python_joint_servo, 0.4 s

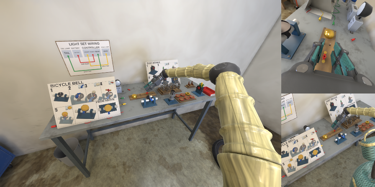R joints 113 34 39 64 4 -72 76, 913 -231 80, -10 81 -58, 99 12 0, 30. Torso joints 514. Camera 138 -18 543, 82 -16 -55, -19 -98 0
arm.servo_j([1.978, 0.602, 0.685, 1.117, 0.070, -1.261, 1.323])
arm.gripper.move(0.030)
torso.move(0.514)

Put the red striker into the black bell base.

arm.servo_j([1.958, 0.606, 0.686, 1.122, 0.076, -1.247, 1.300])
